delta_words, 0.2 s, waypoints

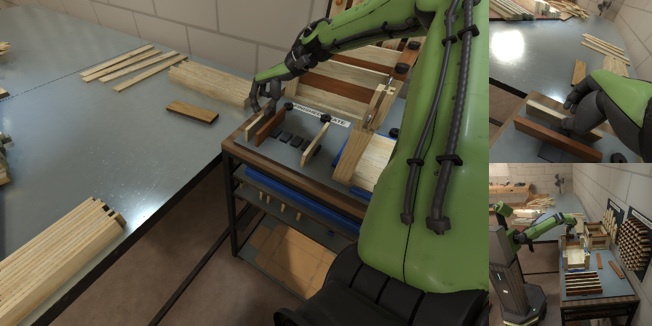R 50 378 562, -14 97 -19, -82 0 57, 15, tips 15 32 124, 23 62 125, 7 62 125, -10 40 66. Base. Head -35 47. Camera 1298, 0 73 68, 100 0 0

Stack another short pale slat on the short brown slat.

R left 1 down 5 tipaway 0 close 1t500500500i500500500m500500499r500499499 B500500500
